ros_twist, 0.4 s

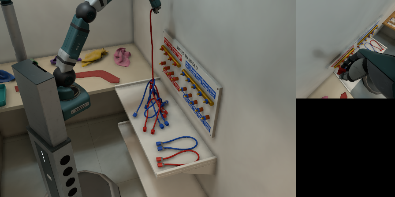R 675 -57 1418, 52 52 -68, -2 -79 -62, 15, tips 11 32 126, 22 62 127, 2 61 127. Base. Camera -600 -1247 2046, 58 56 -59, 70 -72 0

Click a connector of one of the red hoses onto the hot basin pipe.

twist: {linear: {x: 0.007, y: -0.021, z: 0.090}, angular: {x: 0.08, y: 0.04, z: -0.19}}
gripper: {position: 0.000}
thumb: {thumb_x: 0.000, thumb_y: 0.000, thumb_z: 0.000}
index: {index_x: 0.000, index_y: 0.000, index_z: 0.000}
middle: {middle_x: 0.000, middle_y: 0.000, middle_z: 0.000}
cmd_vel: {linear: {x: 0.000, y: 0.000}, angular: {z: 0.000}}
